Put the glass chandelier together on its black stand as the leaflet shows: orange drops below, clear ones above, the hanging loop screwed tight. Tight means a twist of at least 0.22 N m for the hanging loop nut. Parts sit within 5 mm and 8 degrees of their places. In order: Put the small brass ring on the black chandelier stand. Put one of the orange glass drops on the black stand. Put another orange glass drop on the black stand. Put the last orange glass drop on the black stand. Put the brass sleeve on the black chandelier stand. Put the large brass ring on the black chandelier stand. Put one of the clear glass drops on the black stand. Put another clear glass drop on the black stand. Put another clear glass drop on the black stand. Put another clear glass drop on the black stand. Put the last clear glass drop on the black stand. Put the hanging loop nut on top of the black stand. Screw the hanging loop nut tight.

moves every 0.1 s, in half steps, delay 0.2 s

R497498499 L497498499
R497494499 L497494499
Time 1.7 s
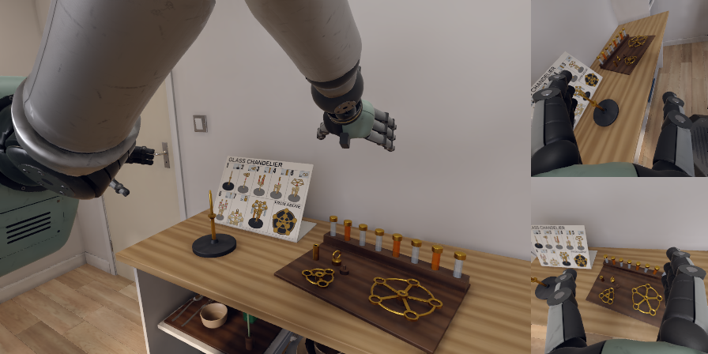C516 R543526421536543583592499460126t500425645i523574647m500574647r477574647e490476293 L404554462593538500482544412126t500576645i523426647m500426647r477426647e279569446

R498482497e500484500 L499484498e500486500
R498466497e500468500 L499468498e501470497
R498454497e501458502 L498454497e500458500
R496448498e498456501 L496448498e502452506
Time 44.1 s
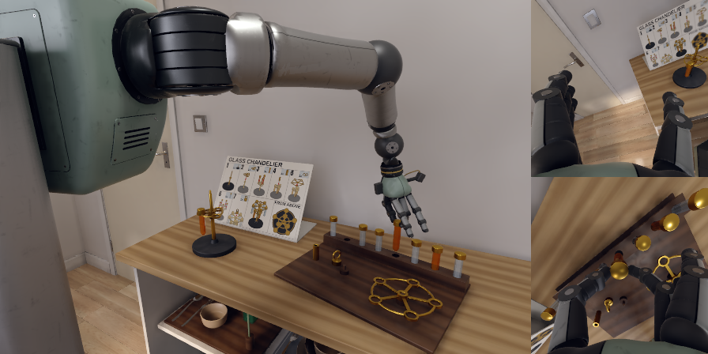C516 R591593471519598503525498403022t500479645i523588640m500519646r477588640e549490408 L342534500549538579565544438126t500576645i523426647m500426647r477426647e299551385

R442410518500472500500i500496502r500496502
R427424523500472500500i500497501r500497501
R417436526500472500500
R410446529500472500500i500497501r500497501
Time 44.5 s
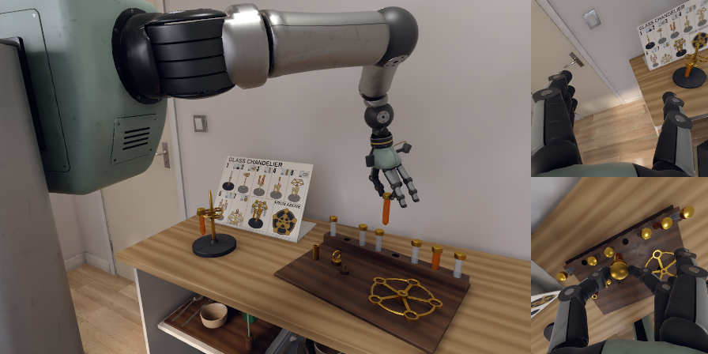C516 R579574474518598507545498411022t500479645i523582644m500519646r477582644e551479402 L342534500549538579565544438126t500576645i523426647m500426647r477426647e299551385

R406456531498472501500
R402464531498470501500
R400472532500470500500i500498501r500498501
R400478532501472502500
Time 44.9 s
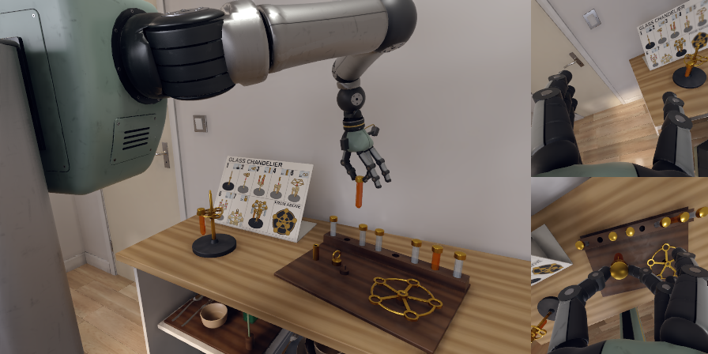C516 R559564482517598510564497423022t500479645i523579644m500519646r477579644e549474404 L342534500549538579565544438126t500576645i523426647m500426647r477426647e299551385

R400482532499472503500e475482539
R398488533498472501500e470480544
R396490534500472500500
R398496533501472502500
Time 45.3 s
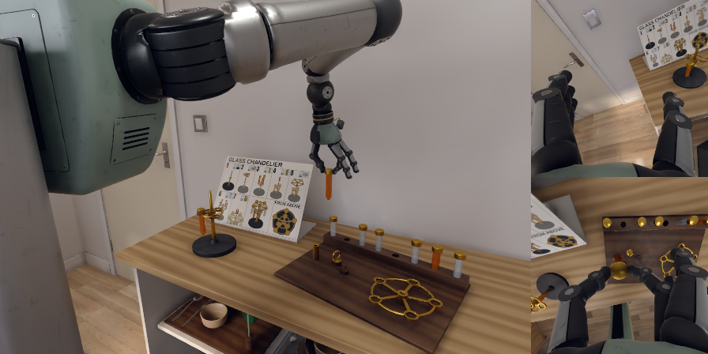C516 R537561489514598513579497438022t500479645i523578645m500519646r477578645e544470412 L342534500549538579565544438126t500576645i523426647m500426647r477426647e299551385

R400498532501472502500
R399502530500472500500
R400502532500472500500
R398506533501470502500
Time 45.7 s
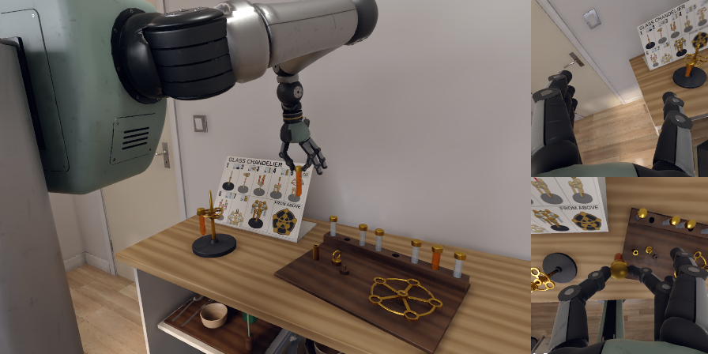C516 R514560497511598516590497456022t500479645i523578645m500519646r477578645e536469423 L342534500549538579565544438126t500576645i523426647m500426647r477426647e299551385

R398508533501470502500
R400510532501472502500e443498551
R400512532501472502500
R400514532500472500500
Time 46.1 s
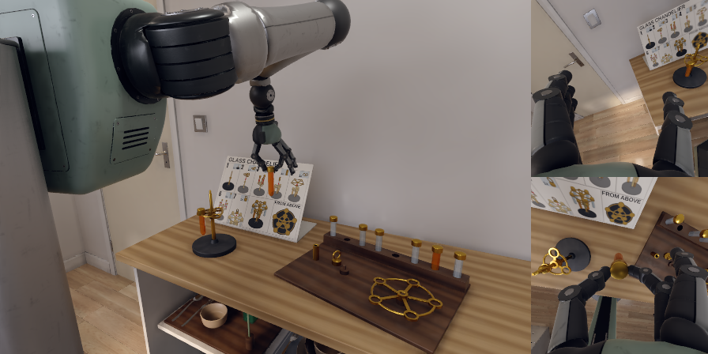C516 R492562505507598517597497477022t500479645i523578645m500519646r477578645e525469434 L342534500549538579565544438126t500576645i523426647m500426647r477426647e299551385

R400516532500472500500
R400520532501470502500
R403522530501472502500
R405528529501472502500
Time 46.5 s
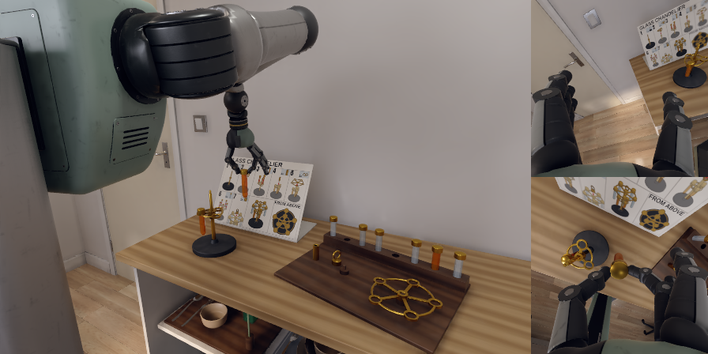C516 R467567513502598518600497502022t500479645i523578645m500519646r477578645e510472444 L342534500549538579565544438126t500576645i523426647m500426647r477426647e299551385

R413532528503472501500
R437530518503480501500
R464522509502488499500
R487512502500494500500
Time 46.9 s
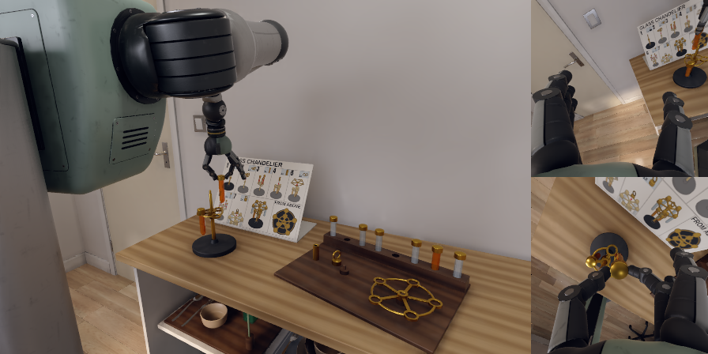C516 R451573519499598519598497518022t500479645i523578645m500519646r477578645e495476451 L342534500549538579565544438126t500576645i523426647m500426647r477426647e299551385

hold
hold
hold
hold
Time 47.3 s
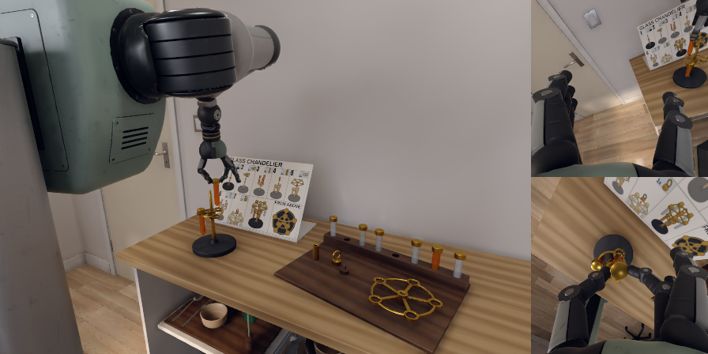C516 R449575519499598518598497521022t500479645i523578645m500519646r477578645e493478452 L342534500549538579565544438126t500576645i523426647m500426647r477426647e299551385

hold
hold
R503498496
hold
hold
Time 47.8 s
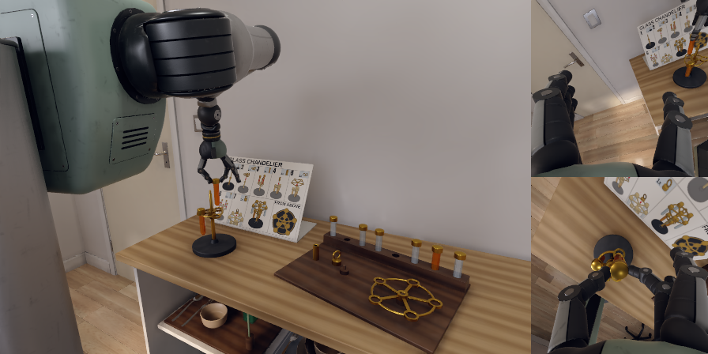C516 R449575520499598519598497520022t500479645i523578645m500519646r477578645e493478452 L342534500549538579565544438126t500576645i523426647m500426647r477426647e299551385

R503498496
hold
R504506498
R504520498
R503528496
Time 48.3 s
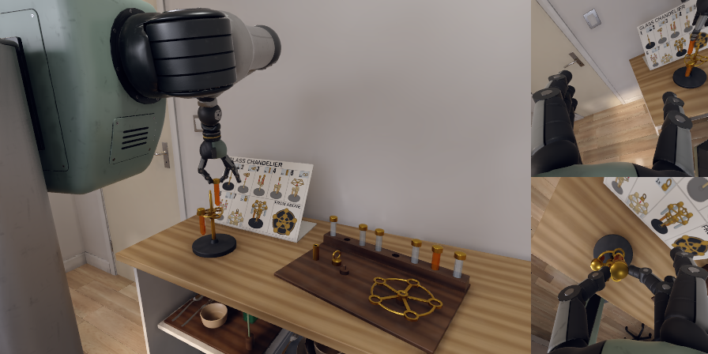C516 R450577520499598519598497520022t500479645i523578645m500519646r477578645e493478452 L342534500549538579565544438126t500576645i523426647m500426647r477426647e299551385

R503528496
R501526497
R501528497
R500536496
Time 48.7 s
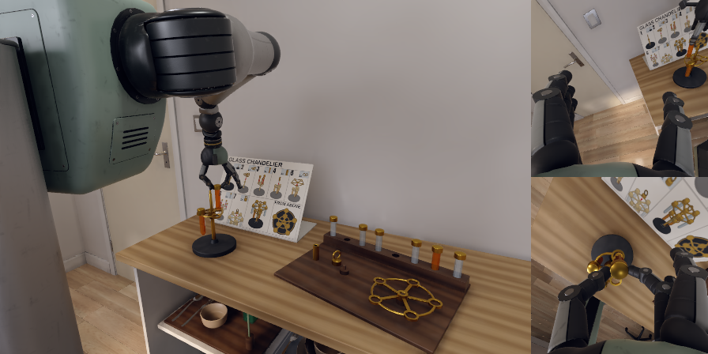C516 R450582520499598519598497520022t500479645i523578645m500519646r477578645e493482453 L342534500549538579565544438126t500576645i523426647m500426647r477426647e299551385

R501546497
R501548497
R501540497
R503532496
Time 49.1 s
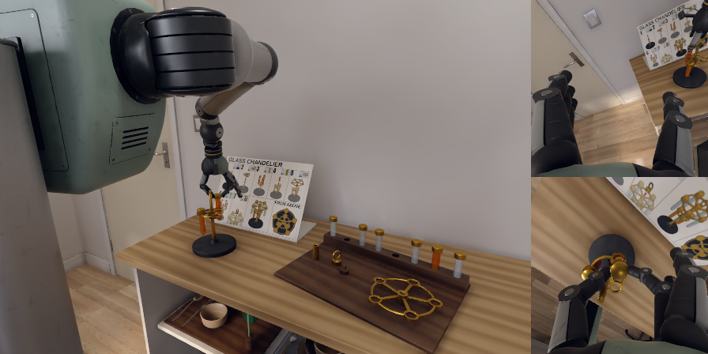C516 R450592520499598518598497520022t500479645i523578645m500519646r477578645e491488453 L342534500549538579565544438126t500576645i523426647m500426647r477426647e299551385

R503524496
R500516496
R501508497
R501504497
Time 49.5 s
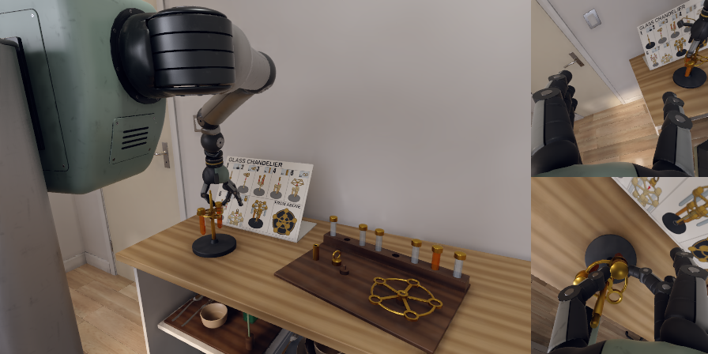C516 R450598520499598518598497520022t500479645i523578645m500519646r477578645e490492454 L342534500549538579565544438126t500576645i523426647m500426647r477426647e299551385

hold
hold
hold
hold
R501500497
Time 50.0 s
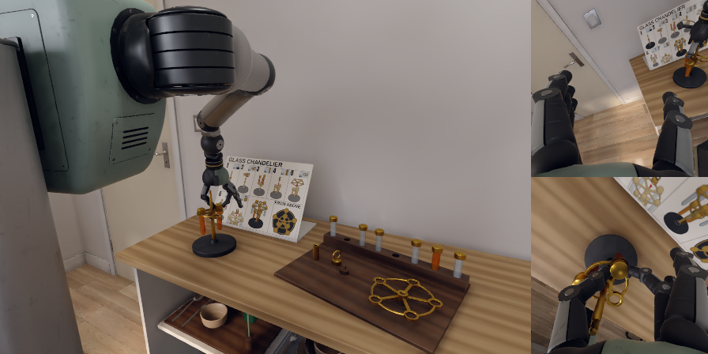C516 R450599520499598519598497520022t500479645i523578645m500519646r477578645e490493454 L342534500549538579565544438126t500576645i523426647m500426647r477426647e299551385

hold
hold
R503498496
R503500496
hold
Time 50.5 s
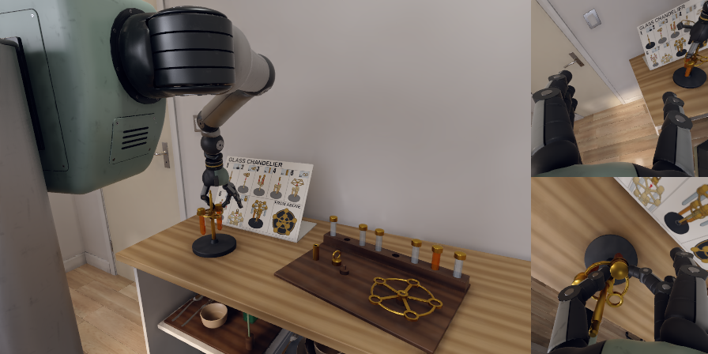C516 R450599520499598519598497520022t500479645i523578645m500519646r477578645e490493454 L342534500549538579565544438126t500576645i523426647m500426647r477426647e299551385

hold
hold
R501500497
hold
R501498497
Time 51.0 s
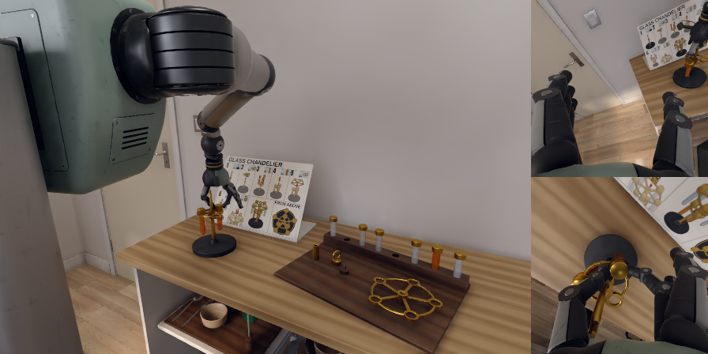C516 R450600520499598519598497520022t500479645i523578645m500519646r477578645e489493454 L342534500549538579565544438126t500576645i523426647m500426647r477426647e299551385

hold
hold
hold
hold
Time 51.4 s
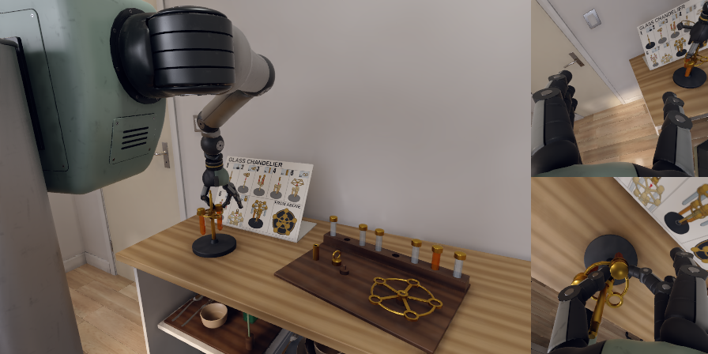C516 R450600520499598519598497520022t500479645i523578645m500519646r477578645e489493454 L342534500549538579565544438126t500576645i523426647m500426647r477426647e299551385

hold
Rt500508497m500488496
Rt500503499m500495499
Rt500499500m500501500
hold
Rt500499500m500501500
Rt500499500
Rt500497500m500502500
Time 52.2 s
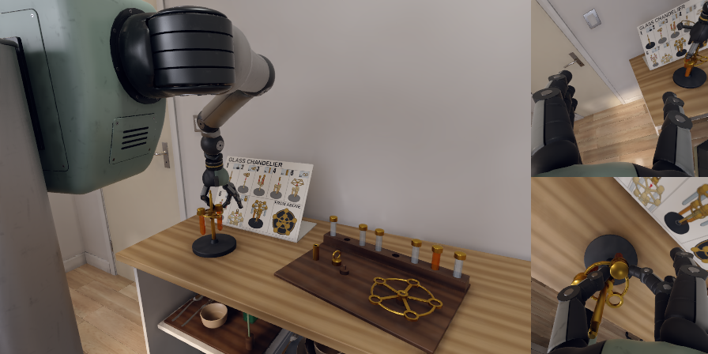C516 R450600520499598519598497520025t500478645i523578645m500520647r477578645e489493454 L342534500549538579565544438126t500576645i523426647m500426647r477426647e299551385

Rt500494500i500507497m500506500r500507497
Ri500515492r500515491
Ri500516491r500516491
Ri500513491r500513491
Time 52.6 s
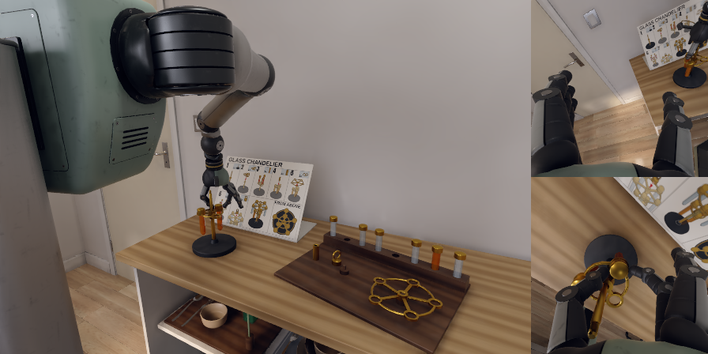C516 R450600520499598519598497520034t500473645i523584642m500525647r477584642e489493454 L342534500549538579565544438126t500576645i523426647m500426647r477426647e299551385

Ri500510492r500511492
Ri500508493r500508493
Ri500506495r500506495
hold
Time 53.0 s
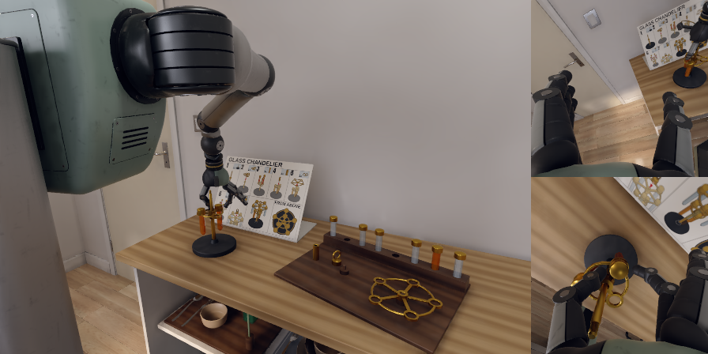C516 R450600520499598519598497520037t500472645i523599632m500527647r477599632e489493454 L342534500549538579565544438126t500576645i523426647m500426647r477426647e299551385

hold
R501472497i500501499
R501444497t500499500m500501500
R504422498
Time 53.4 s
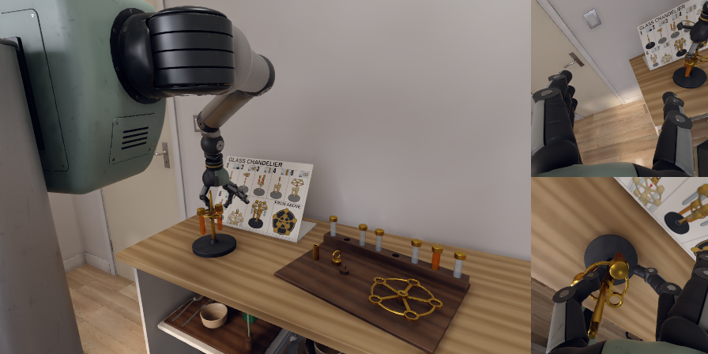C516 R450598520499598518598497520038t500472645i523602629m500527647r477602629e490492453 L342534500549538579565544438126t500576645i523426647m500426647r477426647e299551385

R504410496m500501500
R509404496500504500500
R522408496502510499500
R555428493503518501500
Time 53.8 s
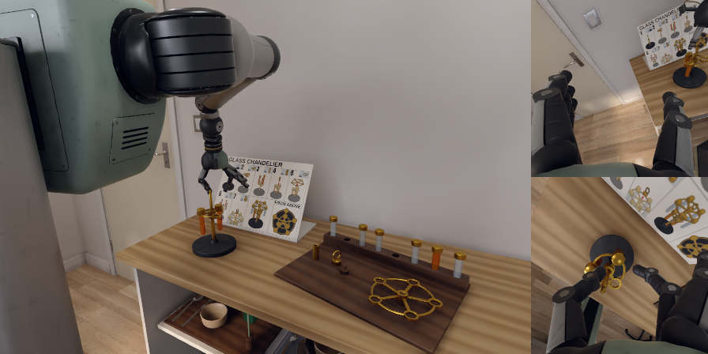C516 R451579519499598519598497519039t500471645i523602629m500527647r477602629e494480452 L342534500549538579565544438126t500576645i523426647m500426647r477426647e299551385

R586450489503526501500
R605472486501528502500
R611486485503528501500
R610496483502528499500
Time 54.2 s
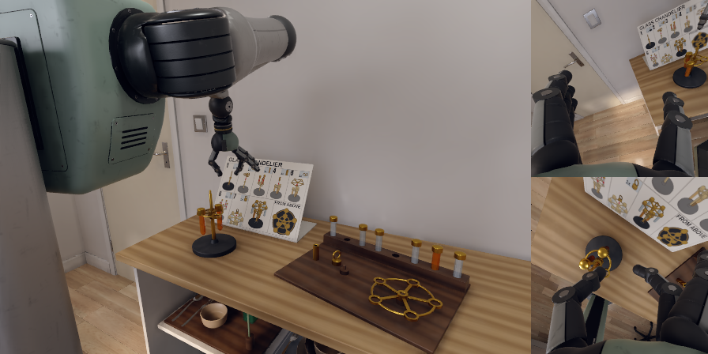C516 R467567518502598521600497502039t500471645i523602629m500528647r477602629e506473446 L342534500549538579565544438126t500576645i523426647m500426647r477426647e299551385

R607498482502528499500
R606500480504528498500
R608504480504528498500
R608508475502528499500
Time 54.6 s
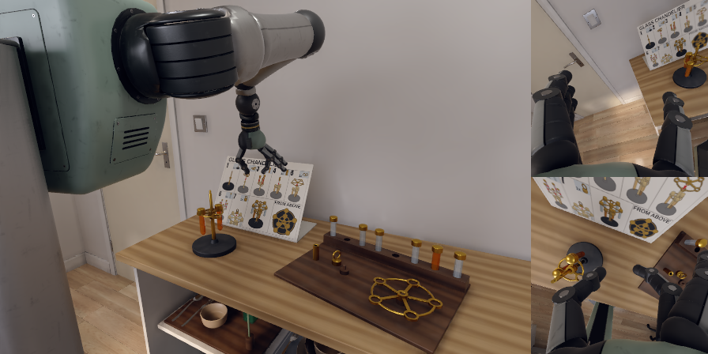C516 R493567514508597522598497478039t500471645i523602629m500528647r477602629e520473438 L342534500549538579565544438126t500576645i523426647m500426647r477426647e299551385

R609510472502528499500
R606512472504528498500
R605512468504528498500
R603514464504528498500
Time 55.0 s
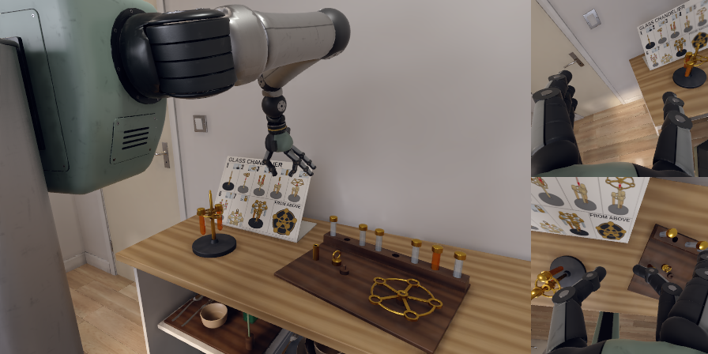C516 R514570509512597522592498460039t500471645i523602629m500528647r477602629e531475430 L342534500549538579565544438126t500576645i523426647m500426647r477426647e299551385

R602516463504528498500
R600516459504528498500e532506462
R599516457501528497500
R596516455501528497500
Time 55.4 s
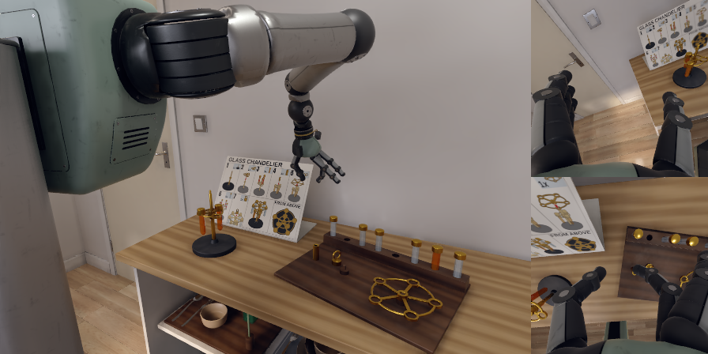C516 R539574500518596521580498440039t500471645i523602629m500528647r477602629e540477420 L342534500549538579565544438126t500576645i523426647m500426647r477426647e299551385

R594520451503528496500
R592520447503528496500
R590520444504526498500
R590520442504528498500
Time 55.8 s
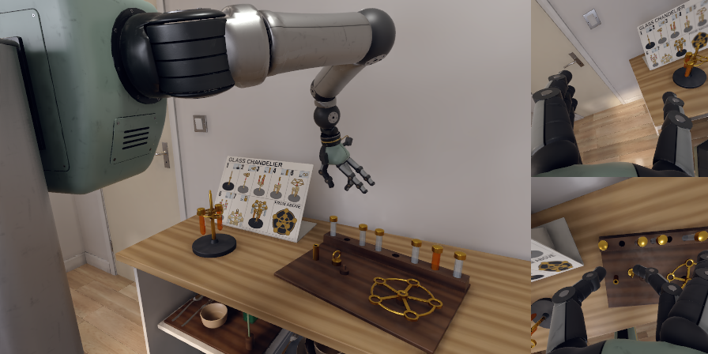C516 R560578490524596517565498424039t500471645i523602629m500528647r477602629e547480411 L342534500549538579565544438126t500576645i523426647m500426647r477426647e299551385

R587522441501528497500
R586524439501528497500
R585524438503528496500
R582524437503528496500
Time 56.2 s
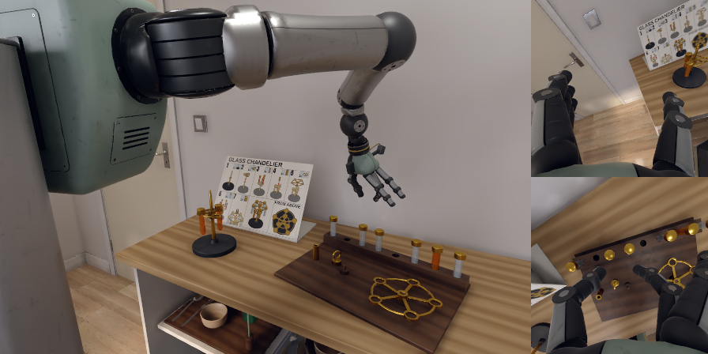C516 R577583479528595514550498413039t500471645i523603629m500528647r477602629e551484402 L342534500549538579565544438126t500576645i523426647m500426647r477426647e299551385

R581526435500528496500
R581526433500528496500
R579530434501528497500
R577534435501526497500
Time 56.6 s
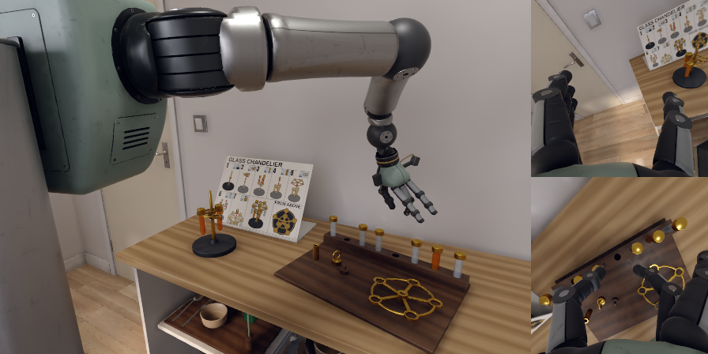C516 R595589464532594508530498405039t500471645i523602629m500528647r477602629e554488395 L342534500549538579565544438126t500576645i523426647m500426647r477426647e299551385

R572536438500526496500
R551530454500520496500
R527522473501512497500
R510512488
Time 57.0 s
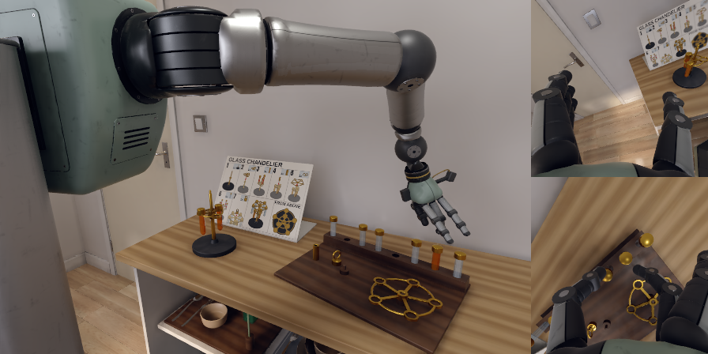C516 R611597452535594502512498401039t500471645i523603629m500528647r477602629e554493394 L342534500549538579565544438126t500576645i523426647m500426647r477426647e299551385

hold
hold
hold
hold
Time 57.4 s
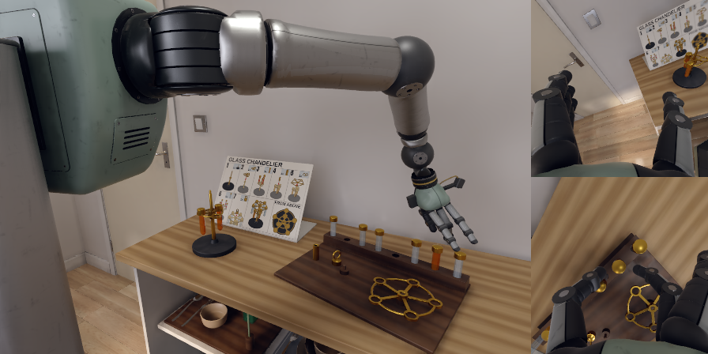C516 R612599451536593502510498401039t500471645i523603629m500528647r477602629e554495394 L342534500549538579565544438126t500576645i523426647m500426647r477426647e299551385

R499498498500502500500
R497508499
R497528499
R496542497t500504500m500496500
R497540499t500505500m500495500
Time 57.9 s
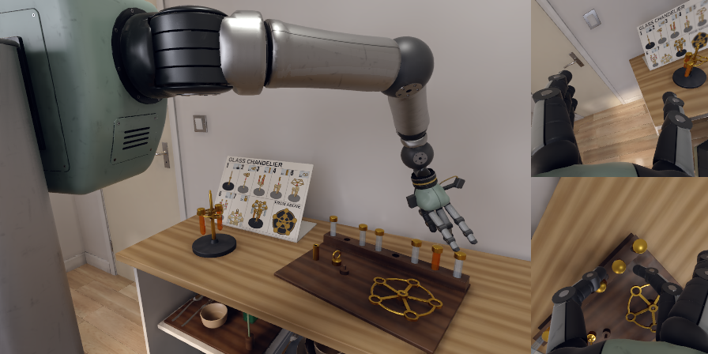C516 R612600451536593501509498400039t500471645i523603629m500528647r477602629e554496395 L342534500549538579565544438126t500576645i523426647m500426647r477426647e299551385

R497530499t500505500m500495500
R499520498t500505500m500495500
R497510499t500505500m500495500
Rt500505500m500495500
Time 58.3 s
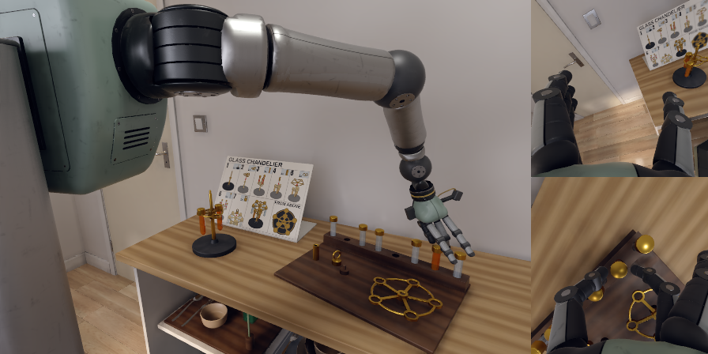C516 R612609451535593501509498400030t500475645i523603629m500523647r477602629e552501398 L342534500549538579565544438126t500576645i523426647m500426647r477426647e299551385

Rt500505500m500495500
R499496498500502500500t500502499i500499501m500496498
Rt500505498i500496503m500490496r500496503
R499498498t500509497i500494505m500485494r500494505
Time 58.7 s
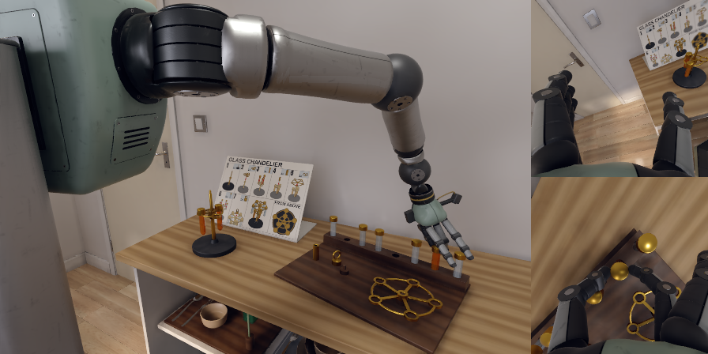C516 R612610451536593501509498400024t500479645i523602629m500520647r477602629e552501398 L342534500549538579565544438126t500576645i523426647m500426647r477426647e299551385

Rt500509497i500494505r500494505
Rt500510496i500494505m500486495r500494505
Ri500494505r500494505
R496496497t500510497i500493505r500493505
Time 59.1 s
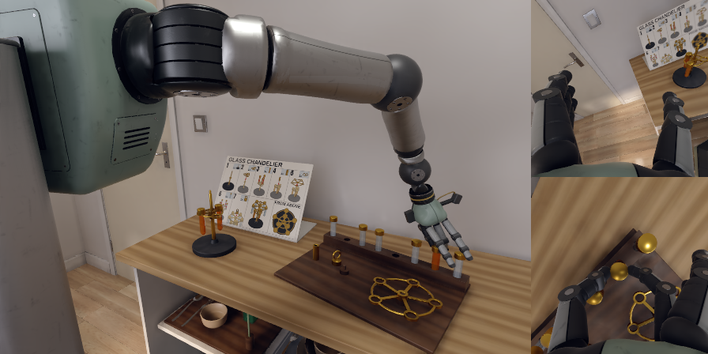C516 R612610451535594501508498400022t500479645i523597634m500519646r477597634e552501398 L342534500549538579565544438126t500576645i523426647m500426647r477426647e299551385

Rt500509497i500493504r500493504
R497496499i500493504r500493504
Ri500493504r500493504
Ri500493504r500493504
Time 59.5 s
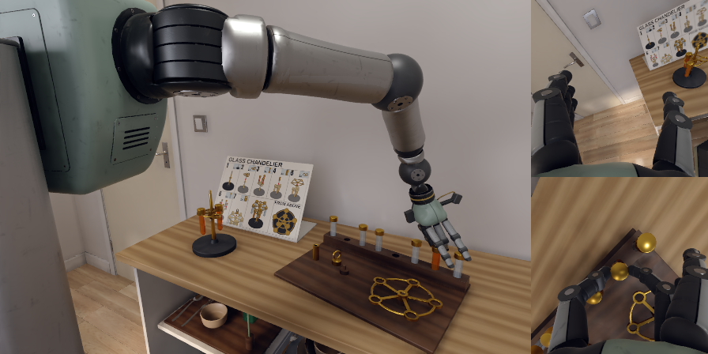C516 R612610451536593501508498400022t500479645i523588640m500519646r477588640e552501398 L342534500549538579565544438126t500576645i523426647m500426647r477426647e299551385

R497494499i500493504r500493503
R497480499
R497460499i500496502r500496502
R496442497500498500500
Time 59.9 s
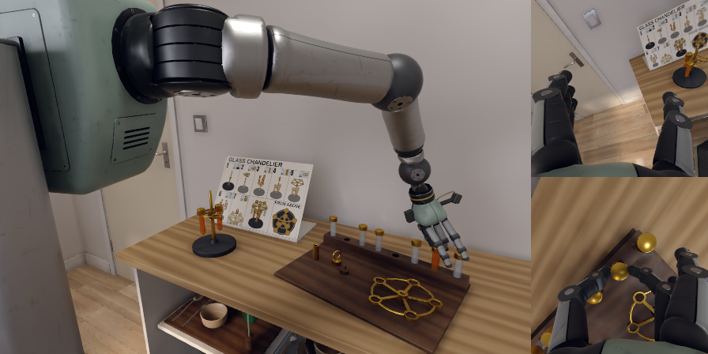C516 R612609451535593501508498400022t500479645i523581644m500519646r477580644e553500397 L342534500549538579565544438126t500576645i523426647m500426647r477426647e299551385

R495428498500496500500
R487412502500490500500
R476402505500482500500
R458406510500480500500
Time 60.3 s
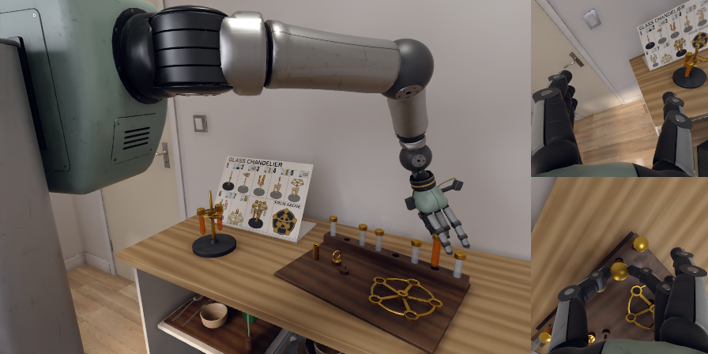C516 R611596451536593502511498401022t500479645i523578645m500519646r477578645e555492391 L342534500549538579565544438126t500576645i523426647m500426647r477426647e299551385

R443414515500480500500
R428426520500480500500
R419436525500480500500
R411448527498480501500
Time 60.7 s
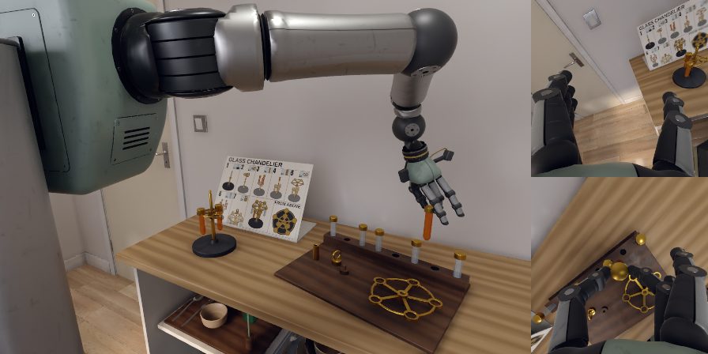C516 R601576454535593508526498403022t500479645i523578645m500519646r477577646e557485381 L342534500549538579565544438126t500576645i523426647m500426647r477426647e299551385

R406456527498480501500
R403464530500480500500e495480518
R402472528500480500500e495478521
R401476529500480500500
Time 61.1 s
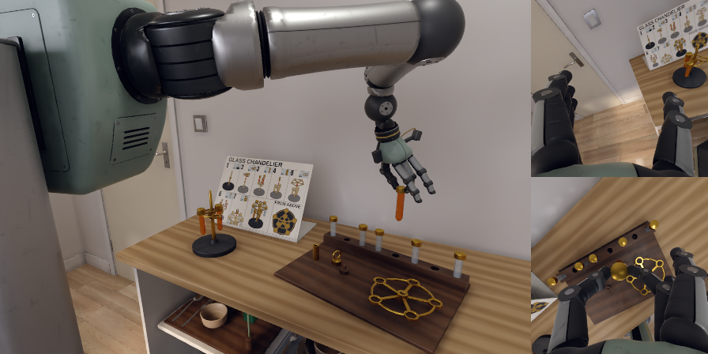C516 R582566460534593513540498409022t500479645i523578645m500519646r477577646e557481381 L342534500549538579565544438126t500576645i523426647m500426647r477426647e299551385

R401480529498480501500
R398484528498480501500e487474542
R399488530501480502500e483468546
R399490530501480502500
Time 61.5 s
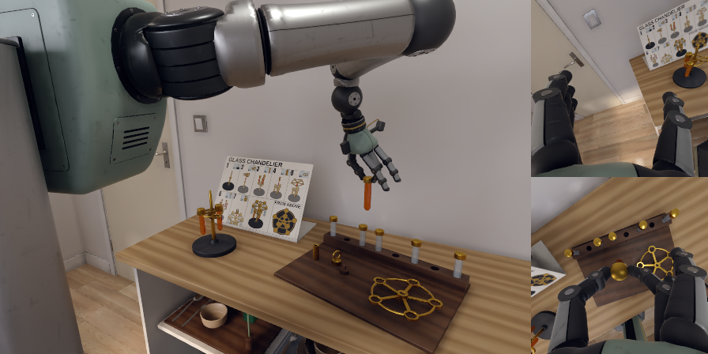C516 R560561467532593517554497416022t500479645i523578645m500519646r477577646e555477388 L342534500549538579565544438126t500576645i523426647m500426647r477426647e299551385

R399494530500478500500e477474556
R401496529500478500500e470466562
R401498529500480500500e467470563
R398502528499480503500
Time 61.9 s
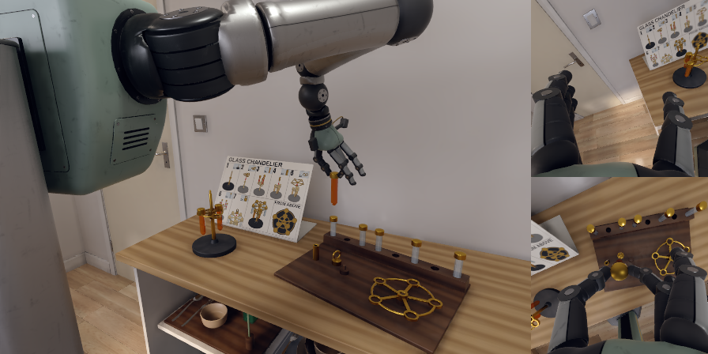C516 R536560475529593523568497427022t500479645i523578645m500519646r477577646e550470400 L342534500549538579565544438126t500576645i523426647m500426647r477426647e299551385

R400504528499480503500
R401504529500480500500
R401506529500480500500
R401508529501478502500
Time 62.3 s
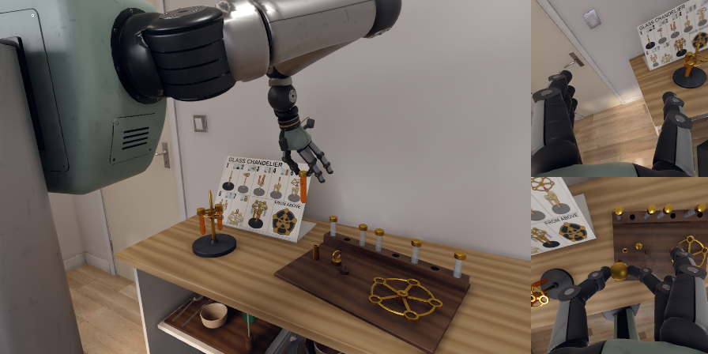C516 R513561482525593526578497438022t500479645i523578645m500519646r477577646e542467414 L342534500549538579565544438126t500576645i523426647m500426647r477426647e299551385

R402508528501480502500e446498563
R401510529501480502500e440496563
R402512528500480500500
R402514528500478500500
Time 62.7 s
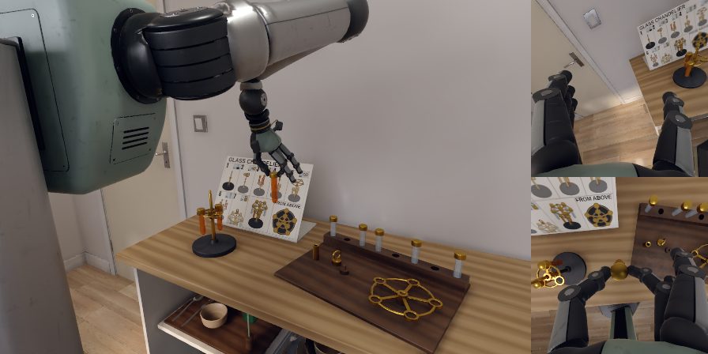C516 R494563489521593529586497449022t500479645i523578645m500519646r477577646e530467429 L342534500549538579565544438126t500576645i523426647m500426647r477426647e299551385

R402516528501478502500
R402520528501480502500
R407522528503480501500
R406528527503480501500
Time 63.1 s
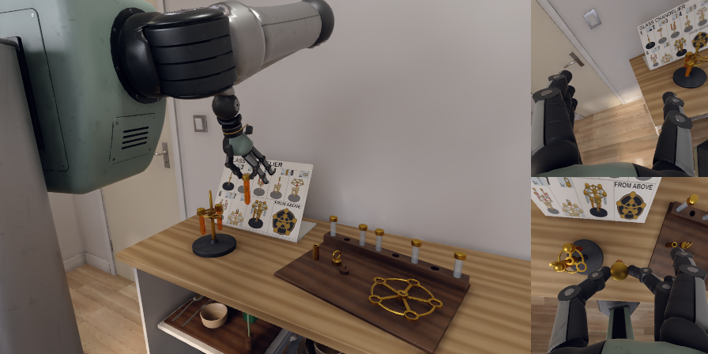C516 R470567496515593532594497465022t500479645i523578645m500519646r477577646e516470440 L342534500549538579565544438126t500576645i523426647m500426647r477426647e299551385

R412530526500480500500
R436526519500484500500
R464522509501490502500
R489512501
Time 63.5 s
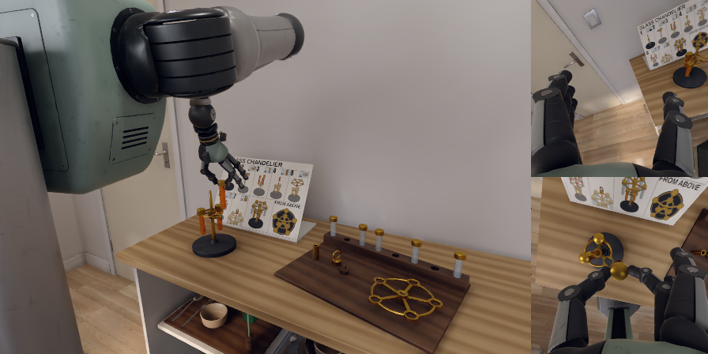C516 R451574503511593534598496478022t500479645i523578645m500519646r477577646e502475449 L342534500549538579565544438126t500576645i523426647m500426647r477426647e299551385

hold
hold
hold
hold
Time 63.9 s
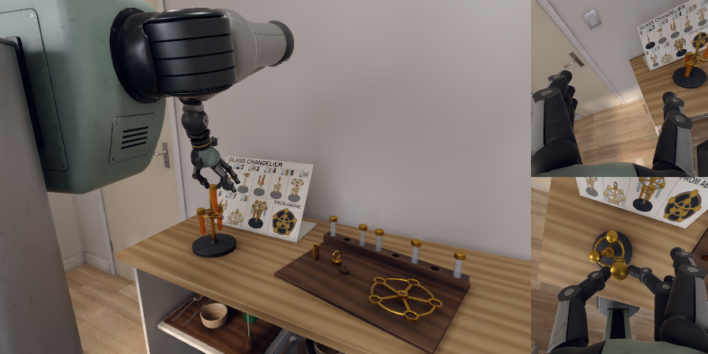C516 R449576503510593535598497480022t500479645i523578645m500519646r477577646e501476449 L342534500549538579565544438126t500576645i523426647m500426647r477426647e299551385

hold
hold
R503498496
hold
